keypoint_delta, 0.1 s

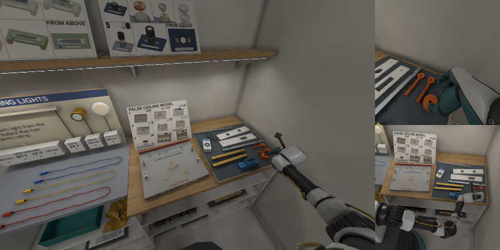R 531 604 537, -24 83 50, 90 0 43, 35, tips 15 12 125, 15 81 126, 6 44 75, -10 41 66, -21 39 60. Base. Camera 1469, 0 59 81, 100 -1 0

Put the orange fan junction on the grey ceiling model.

R486515500496500498504500502t500499500i500500500m500500500r500500500l500500500 B500500500
